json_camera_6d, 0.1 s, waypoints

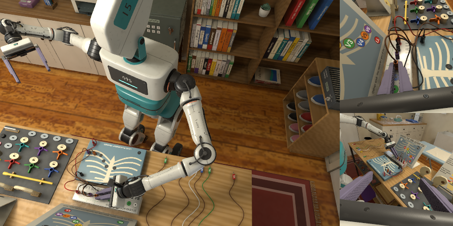R -647 -184 1038, 49 87 -2, -83 46 -31, 128. L -329 385 1018, -77 34 54, 1 -85 53, 11. Base. Camera 1145, 2 -53 -84
{"right": {"position": [-0.647, -0.184, 1.038], "rotation": [0.263, -0.167, -0.950, -0.830, 0.463, -0.311], "gripper": 0.128}, "left": {"position": [-0.329, 0.385, 1.018], "rotation": [-0.639, -0.412, -0.650, 0.006, -0.847, 0.531], "gripper": 0.011}, "base": [0.000, 0.000, 0.000]}

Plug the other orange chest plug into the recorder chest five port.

{"right": {"position": [-0.646, -0.184, 1.038], "rotation": [0.263, -0.168, -0.950, -0.830, 0.462, -0.312], "gripper": 0.128}, "left": {"position": [-0.328, 0.385, 1.018], "rotation": [-0.651, -0.410, -0.638, 0.005, -0.844, 0.537], "gripper": 0.000}, "base": [0.000, 0.000, 0.000]}
